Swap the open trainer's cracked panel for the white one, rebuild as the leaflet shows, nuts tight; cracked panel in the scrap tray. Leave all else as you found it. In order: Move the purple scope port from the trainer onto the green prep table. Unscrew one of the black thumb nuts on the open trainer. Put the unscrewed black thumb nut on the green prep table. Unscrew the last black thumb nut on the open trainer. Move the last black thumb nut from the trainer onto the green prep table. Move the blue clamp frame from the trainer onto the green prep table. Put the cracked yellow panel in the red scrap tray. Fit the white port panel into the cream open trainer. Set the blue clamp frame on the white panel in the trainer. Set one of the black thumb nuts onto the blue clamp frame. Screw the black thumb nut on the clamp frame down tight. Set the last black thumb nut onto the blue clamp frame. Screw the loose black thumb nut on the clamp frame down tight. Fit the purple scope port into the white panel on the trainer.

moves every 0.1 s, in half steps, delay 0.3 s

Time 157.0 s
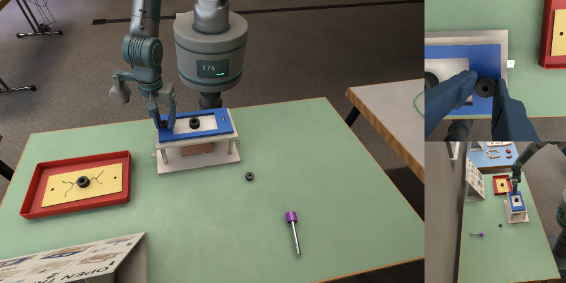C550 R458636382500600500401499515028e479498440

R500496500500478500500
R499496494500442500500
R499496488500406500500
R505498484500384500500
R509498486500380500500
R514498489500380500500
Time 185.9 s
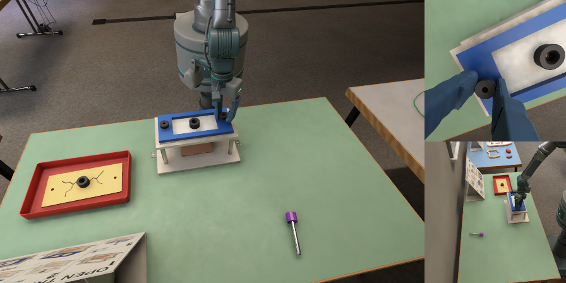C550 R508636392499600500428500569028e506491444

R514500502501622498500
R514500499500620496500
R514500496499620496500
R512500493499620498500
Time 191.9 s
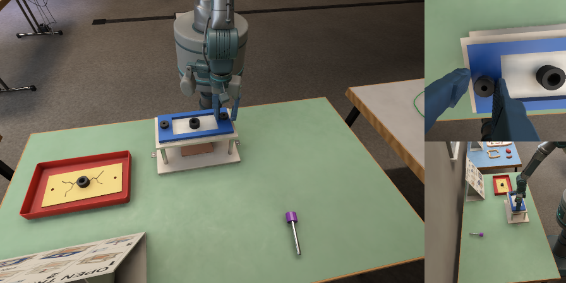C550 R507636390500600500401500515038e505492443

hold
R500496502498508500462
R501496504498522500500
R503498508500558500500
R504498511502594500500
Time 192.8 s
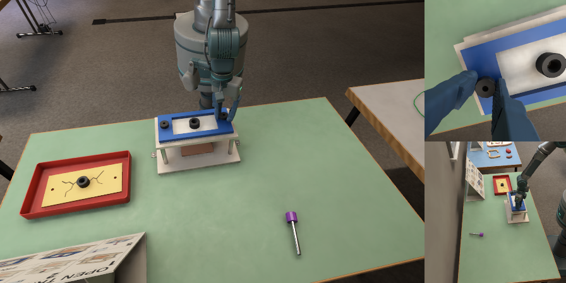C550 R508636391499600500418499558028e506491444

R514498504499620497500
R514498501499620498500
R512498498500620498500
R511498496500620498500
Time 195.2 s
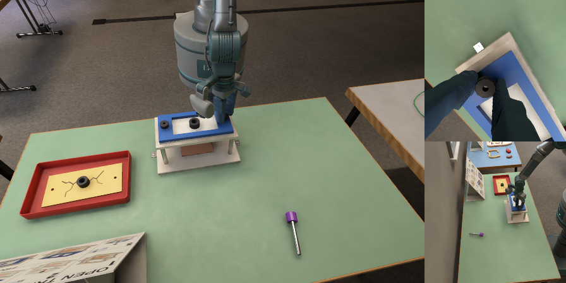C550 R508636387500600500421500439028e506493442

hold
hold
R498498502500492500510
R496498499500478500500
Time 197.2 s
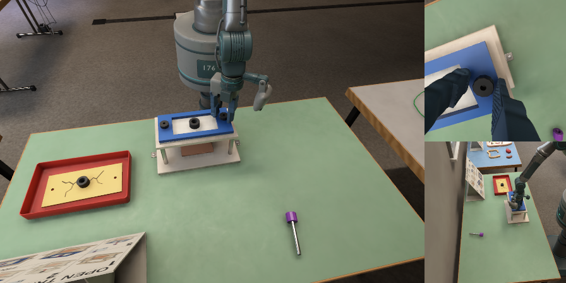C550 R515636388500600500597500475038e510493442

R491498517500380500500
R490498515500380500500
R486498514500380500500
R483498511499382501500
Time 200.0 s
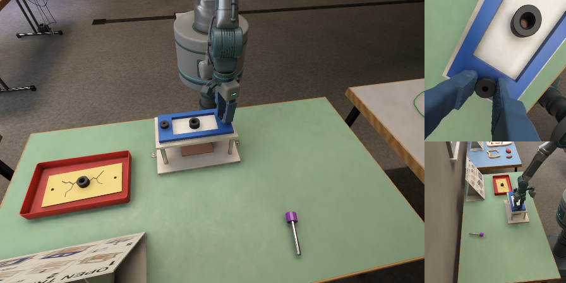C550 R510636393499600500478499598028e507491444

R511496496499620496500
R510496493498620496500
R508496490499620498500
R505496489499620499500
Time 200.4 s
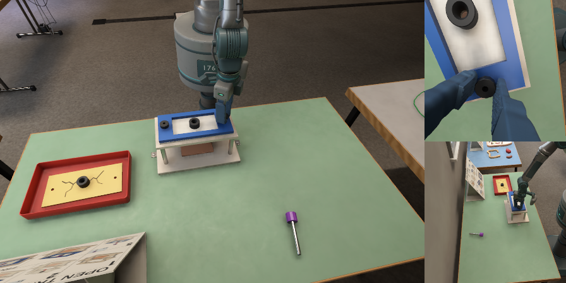C550 R513636392499600501557500582028e509491444

R503496488498620499500
R498496487498620499500
R496496487498620500500
R493496489498620500500
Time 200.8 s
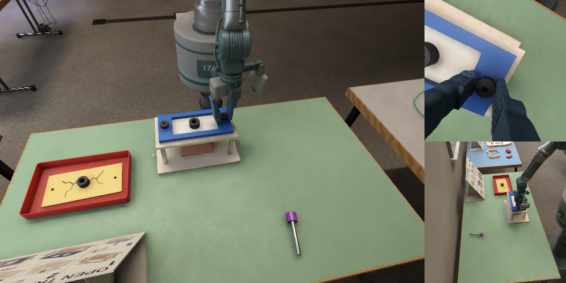C550 R514636390500600501599500512028e509492443

R491496490499620498500
R489496492499620498500
R486496493500618500500
R484496498499618502500
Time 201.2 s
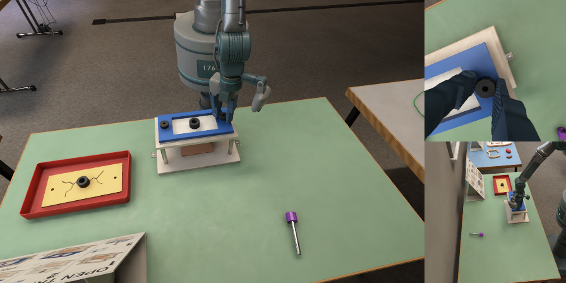C550 R513636387500600501575500434028e509493441

R485496499499620502500
R483496502500620500500
R484496506500620500500
R485496509500618500500
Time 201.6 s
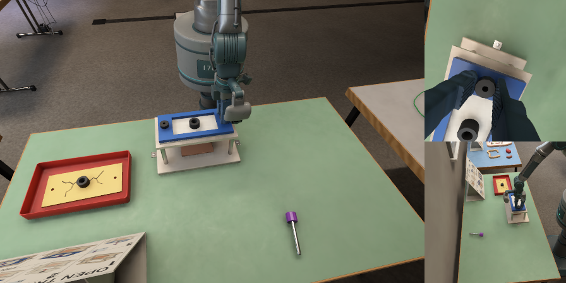C550 R511637386500600500502500400028e507494441

R488496512501618502500
R490496514503620501500
R492498514503612500500
R495496511503574499500
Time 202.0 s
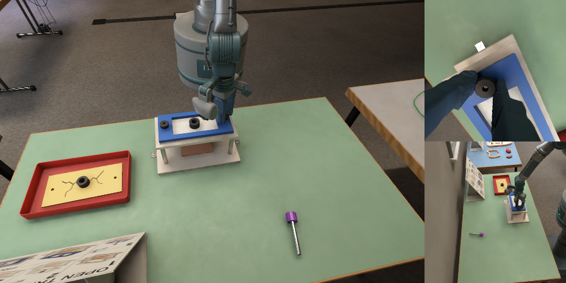C550 R508637387500600500427500431028e506493441

hold
hold
hold
R498496502500492500510
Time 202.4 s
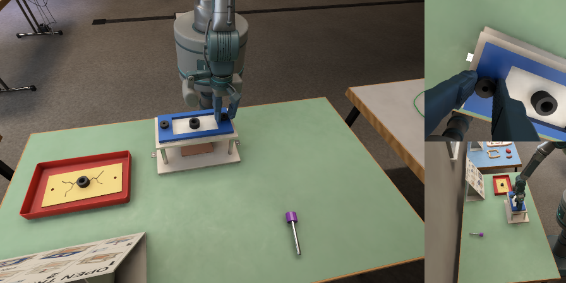C550 R507637388500600500402500478028e505492442

R496496499500478500500
R498496493500442498500
R501498488501406498500
R508500486500384500500
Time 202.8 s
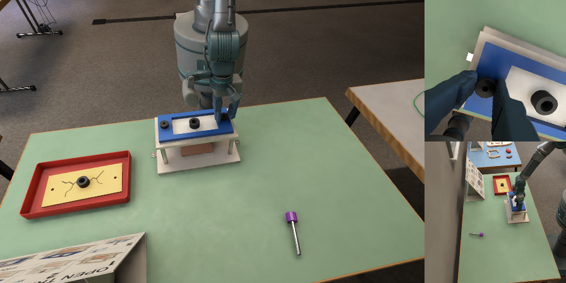C550 R507636388499600500404499472038e505492442

R514498490499380502500
R517498495499380501500
R518496496499380498500
R517498500499380498500
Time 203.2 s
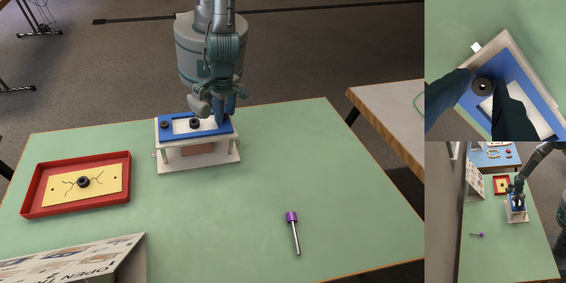C550 R508637386500600501446500416038e506494441

R517498504500380500500
R517498509498380500500
R516496511498380499500
R513496514500380500500
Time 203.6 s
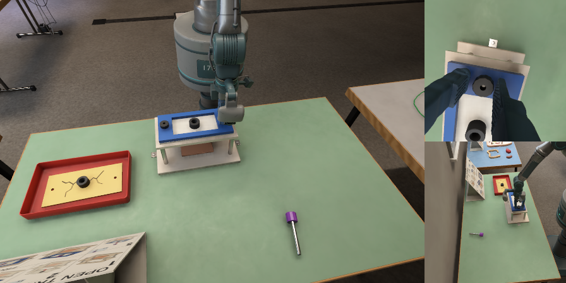C550 R511637385500600500527501404038e508494441

R510498516500380500500
R508498519500382500500
R503498521500382500500
R499498519500380500500
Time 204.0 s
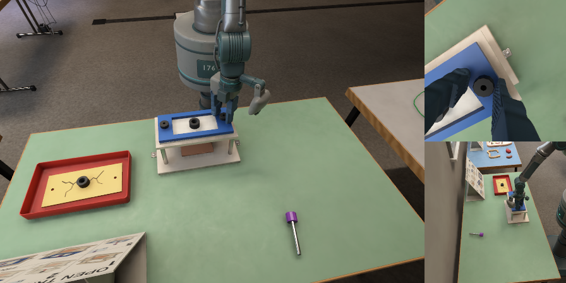C550 R514636387500600500590500456038e510493442

R495498518500380500500
R491498517500380500500
R489498517499380502500
R486498514499380502500
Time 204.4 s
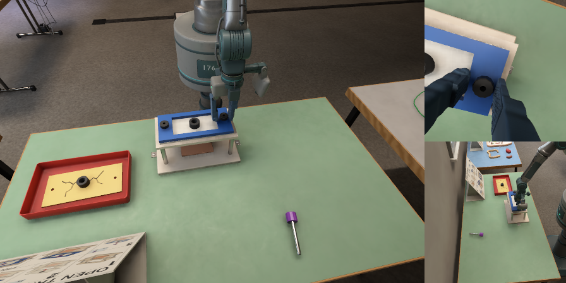C550 R514637391500600500593500537038e509492443

R483498511499382501500
R483498506500382500500
R482498504501380502500
R482498501500380502500
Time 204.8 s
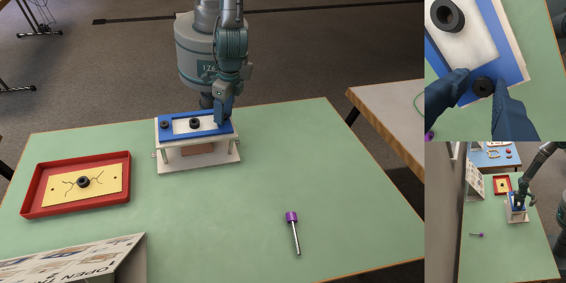C550 R512636393500600500536500593038e508491444

R482498497500380502500
R483498493500380500500
R488496489499380502500
R493496486499380502500
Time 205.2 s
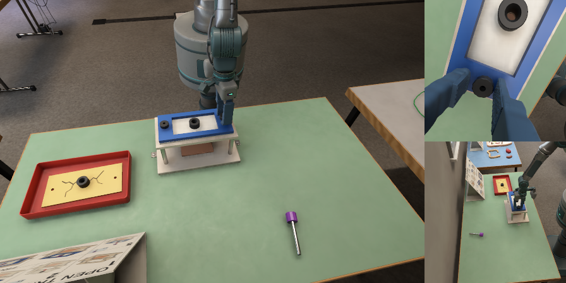C550 R508637393500600500455500589038e506491444

R499496486498388501500
R500498491500428500500
R499498496500470500500
hold
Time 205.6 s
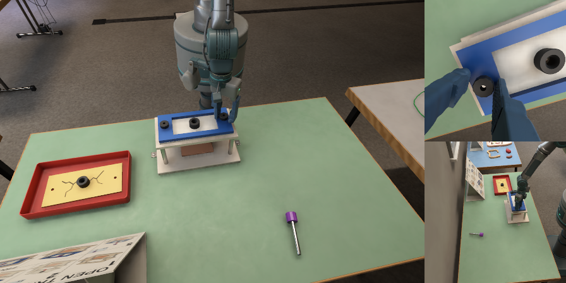C550 R507636390500600500404500527038e505492443

R500498502
hold
hold
R501498504498508500462
R501498504498522500500
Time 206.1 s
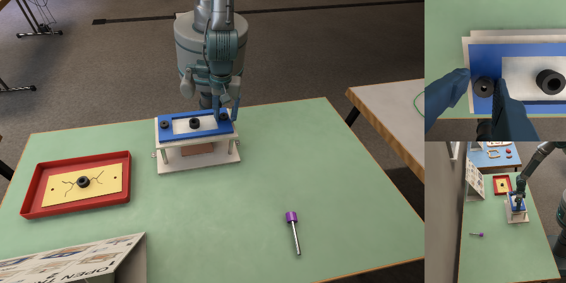C550 R507637390500600501401500514038e505492442

R504496510500558500500
R504496511500594498500
R506496513499616498500
R509496511501620497500
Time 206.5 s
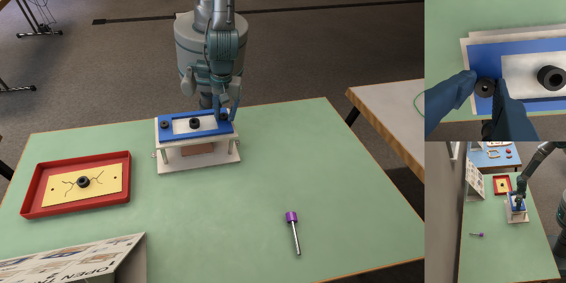C550 R507637390499600500405499531029e506492443

R511496509500620497500
R512496507500620497500
R514496504499620497500
R512496501499620498500
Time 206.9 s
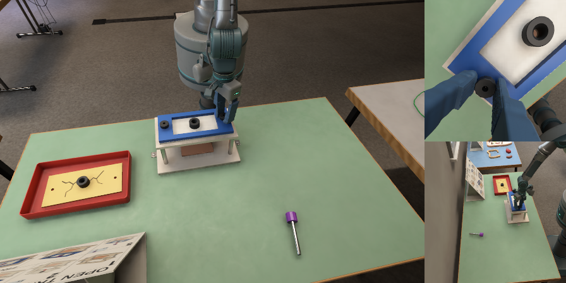C550 R509637393499600500458499591028e507491444

R512496498498620498500
R511496496500620498500
R510496492498620496500
R508496490498620497500
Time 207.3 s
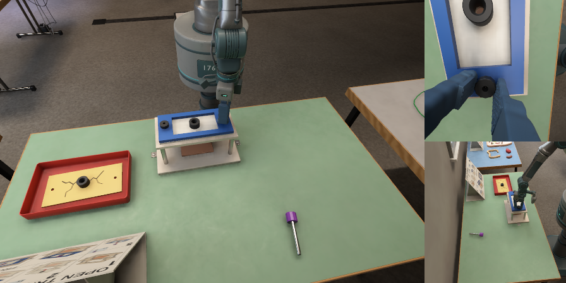C550 R512637393499600501539500592028e508491444

R504496490499620499500
R502496489498620499500
R498496489498620499500
R496496487498620500500
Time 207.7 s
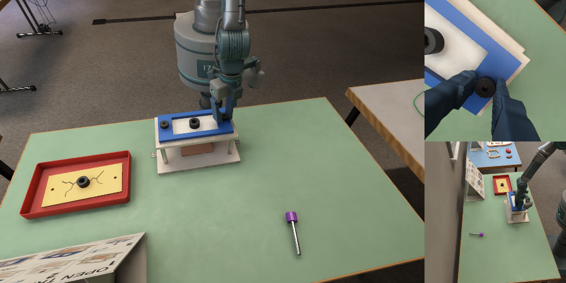C550 R514637390500600501594500533028e509492443

R493496489500620498500
R491496490499620498500
R487496493499620498500
R486496496498620501500
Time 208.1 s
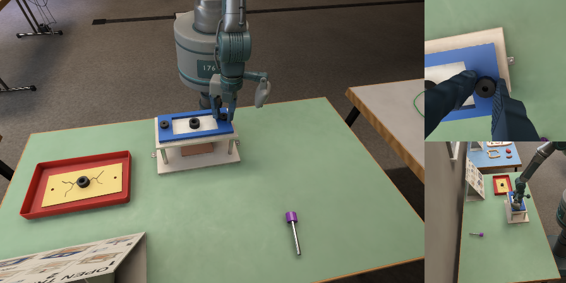C550 R514637387500600501588501452028e509493441

R484496498500620500500
R484496501500620500500
R485496505500620500500
R484496506500620500500
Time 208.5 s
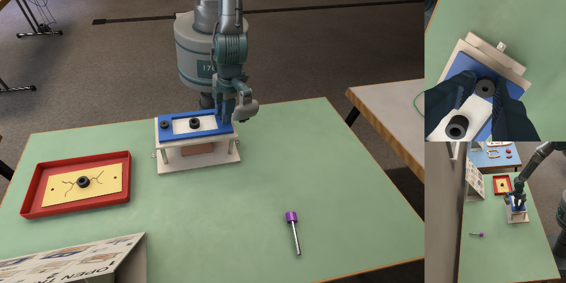C550 R511637386500600501523500403028e508494441

R485496509500620500500
R488496512501618502500
R490496514503618501500
R492496514503612500500
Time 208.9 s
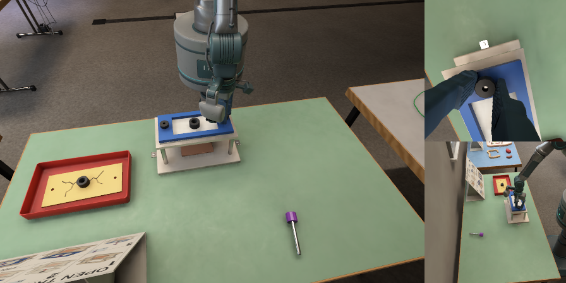C550 R508637386501600500443500418028e506493441

R495496511500574500500
R498496506
hold
hold
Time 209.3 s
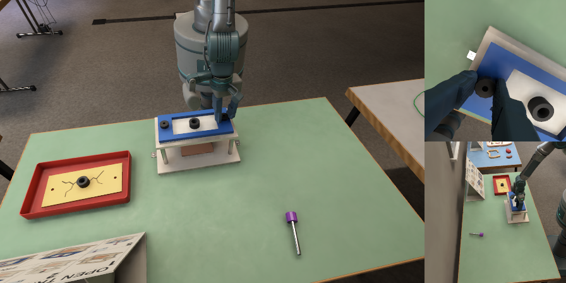C550 R507637388500600499403500476028e505493442

R498496500502492500510
R497496497502478500500
R498496493500440500500
R503498489500402500500
R510498487500380500500
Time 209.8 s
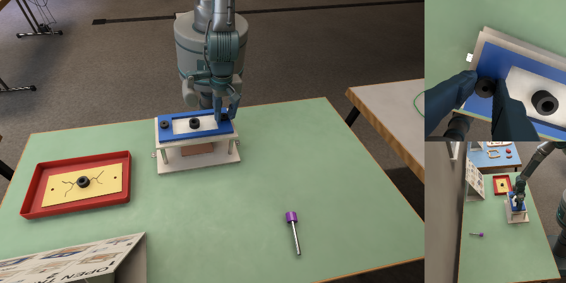C550 R507637388499600500403500474038e505493442

R515498489500376500500
R517498495499376499500
R517498497497376499500
R517498501498376501500
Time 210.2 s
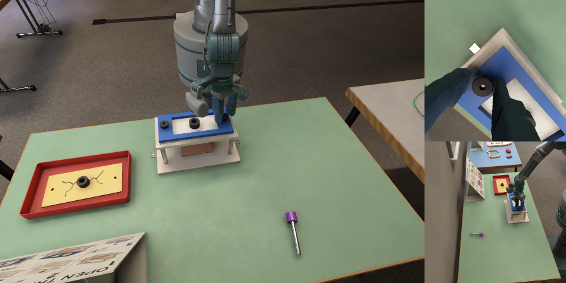C550 R508637386500600501440500420039e506494440

R518496504500376500500
R519496510500376500500
R515498512500376500500
R511498516500374500500
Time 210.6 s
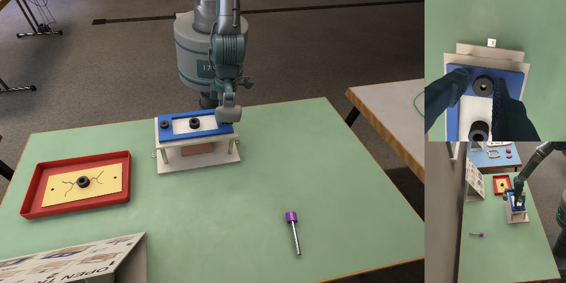C550 R511637385500600500522500403039e508494440

R507498518500374500500
R506498520500376500500
R501498521500376500500
R497498521500376500500
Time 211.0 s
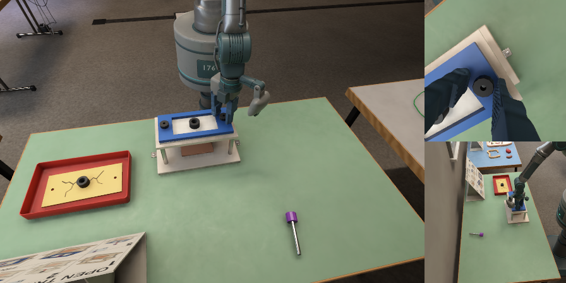C550 R514637387500600500589500455039e510493442

R493498519500376500500
R490498518500376500500
R487496516500376500500
R484496509499376501500
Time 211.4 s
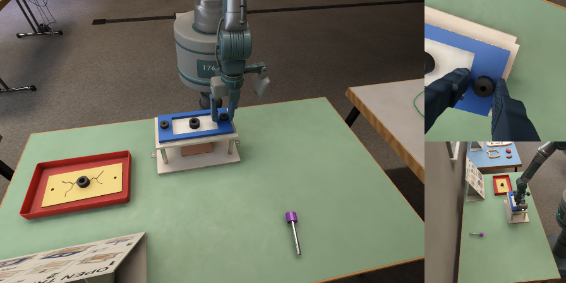C550 R514637391500600500592500539039e509492443

R482498503498384501500
R487500501501424502500
R494498501500468500500
R500498500500494500500
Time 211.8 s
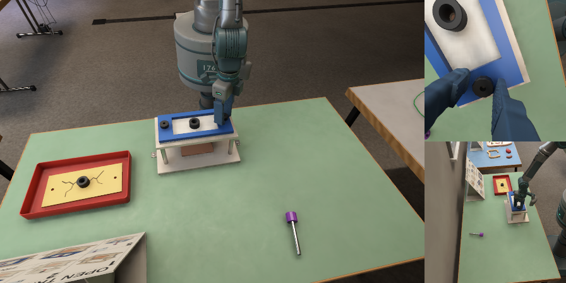C550 R512637393500600500531500595039e508491444

R500496502
R500498502
R500498502500506500461
R502498500500512500500
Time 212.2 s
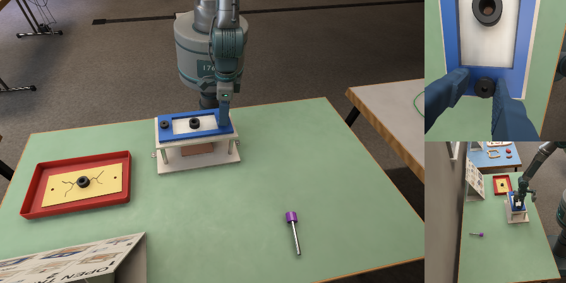C550 R511637393500600500507500600039e507491444

R504498500500540500500
R510498497500582500500
R513498494500614500500
R512498491500626500500
